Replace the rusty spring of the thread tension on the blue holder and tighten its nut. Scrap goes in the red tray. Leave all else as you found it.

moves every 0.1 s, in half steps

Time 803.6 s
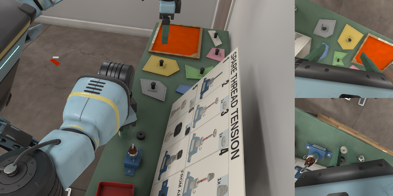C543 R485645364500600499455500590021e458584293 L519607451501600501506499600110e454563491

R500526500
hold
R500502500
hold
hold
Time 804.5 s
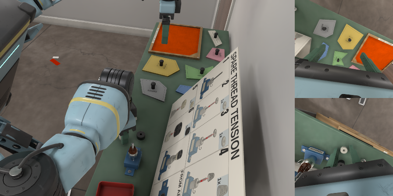C543 R485649364500600499455501589034e459586293 L519607451501600501506499600110e454563491

R500490500
R500472500
R500454500
R500444500
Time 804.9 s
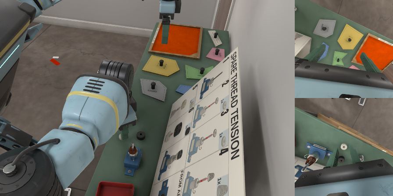C543 R485641364500600500455500589034e458583293 L519607451501600501506499600110e454563491

R502440496
R506440489
R513442471
R522450446
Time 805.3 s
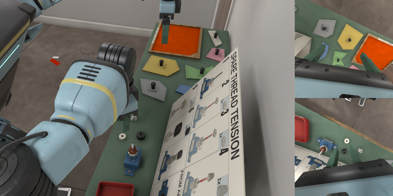C543 R487628359500600500455500589034e457577291 L519607451501600501506499600110e454563491

R530456430500500500503
R531464428
R527480440e479486466
R520504458e487498477
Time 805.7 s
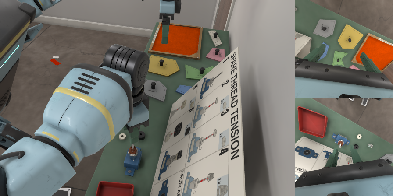C543 R493622345500600500455500589037e452574282 L519607451501600501506499600110e454563491

R510530476
R503550490
R501556498
R500546500
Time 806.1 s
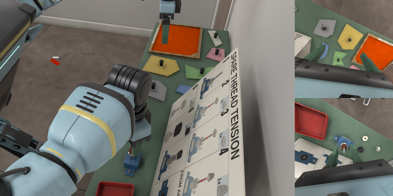C543 R494633343500600500455500589037e452579280 L519607451501600501506499600110e454563491

R500530500
hold
R500502500
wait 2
R500500500500500500476
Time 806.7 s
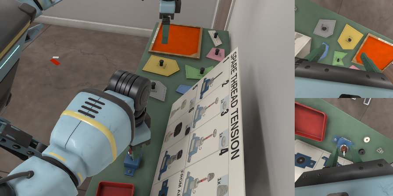C543 R494635343500600500455500589037e452581280 L519607451501600501506499600110e454563491

hold
hold
hold
hold
hold
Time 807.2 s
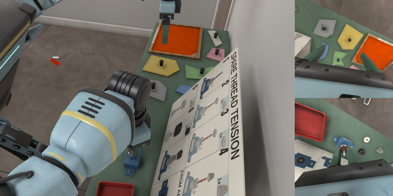C543 R494635343500600500455500589018e452581280 L519607451501600501506499600110e454563491

R500490500500500500492
R500472500
R500456500
R500448500
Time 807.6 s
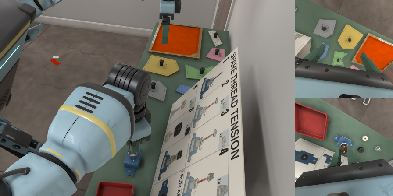C543 R494631343500600500455500589018e452579280 L519607451501600501506499600110e454563491

R498452492
R492464480
R486486458e477488467
R477514436
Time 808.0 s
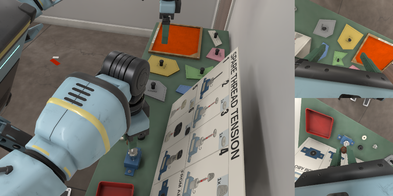C543 R493622340500600500455500589018e449575276 L519607451501600501506499600110e454563491

R471532419
R467540408
R468542411
R472546421
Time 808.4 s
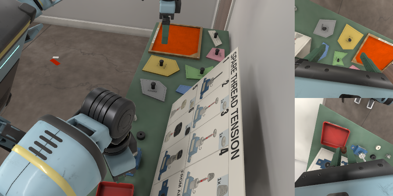C543 R485630320500600500455500589018e437581261 L519607451501600501506499600110e454563491

R480546444
R490540472e480514483
R496530491e492502494
Re500504500
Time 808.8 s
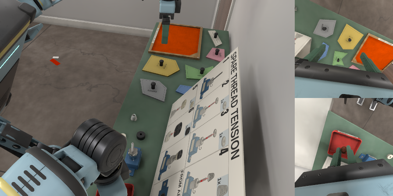C543 R482639312500600500455500589018e431584255 L519607451501600501506499600110e454563491

hold
hold
hold
R500510500
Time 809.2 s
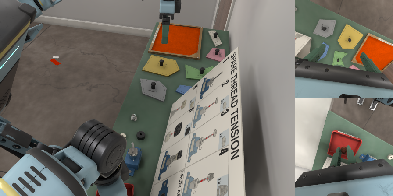C543 R482639312500600500455500589018e431585255 L519607451501600501506499600110e454563491

R500522500
R500528500
R500526500
R500524500
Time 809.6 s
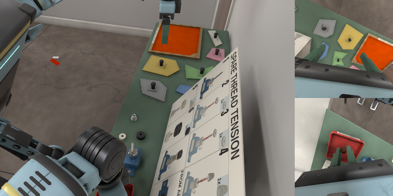C543 R482644312500600500455500589018e431587255 L519607451501600501506499600110e454563491

R500520500
R502512501
hold
R500500500
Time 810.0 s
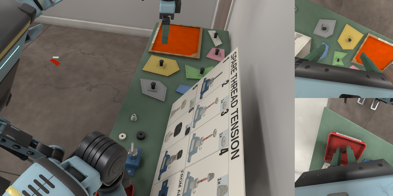C543 R482647312500600500455500589018e431588255 L519607451501600501506499600110e454563491

hold
R500500500500500500515
hold
hold
